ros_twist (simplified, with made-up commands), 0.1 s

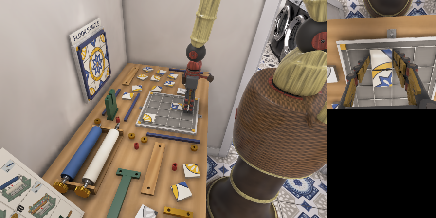R 426 -18 39, 0 0 -100, -17 99 0, 62. Base. Camera 283 793 646, 25 -75 -62, -94 -34 3

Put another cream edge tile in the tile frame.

twist: {linear: {x: -0.002, y: 0.007, z: 0.044}, angular: {x: 0.00, y: 0.00, z: 0.00}}
gripper: {position: 0.062}
cmd_vel: {linear: {x: 0.000, y: 0.000}, angular: {z: 0.00}}
